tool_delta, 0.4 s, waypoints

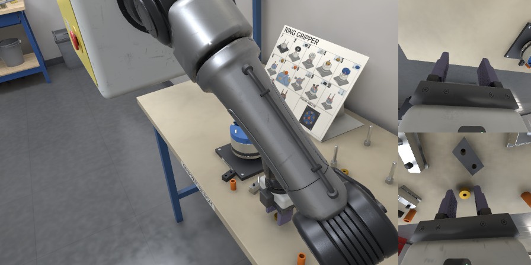R 131 673 561, 0 100 0, 44 0 -90, 38. L -37 468 1132, 0 100 0, 41 0 -91, 60. Base. Camera 698, -7 58 82, 99 11 0

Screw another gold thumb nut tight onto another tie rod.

R500500510500500500500 L500500500 B500500500
